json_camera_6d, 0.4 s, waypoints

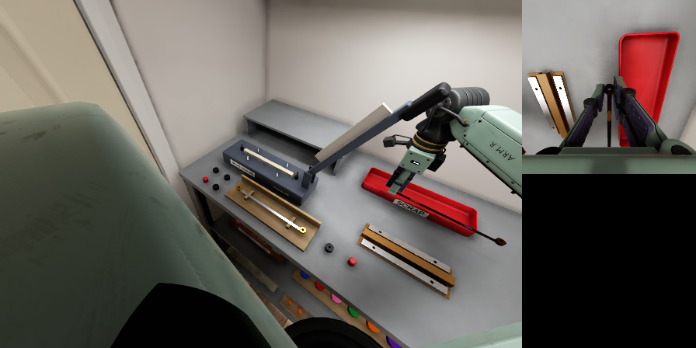R 391 38 557, 0 72 70, 67 -52 53, 14. Base. Head 48 45. Camera 500, 0 -71 -70
{"arm": {"position": [0.391, 0.038, 0.557], "rotation": [-0.743, -0.469, 0.478, 0.670, -0.516, 0.534], "gripper": 0.014}, "base": [0.000, 0.000, 0.000], "head": [0.832, 0.778]}

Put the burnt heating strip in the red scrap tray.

{"arm": {"position": [0.400, -0.006, 0.622], "rotation": [-0.761, -0.456, 0.462, 0.649, -0.537, 0.539], "gripper": 0.009}, "base": [0.000, 0.000, 0.000], "head": [0.830, 0.779]}
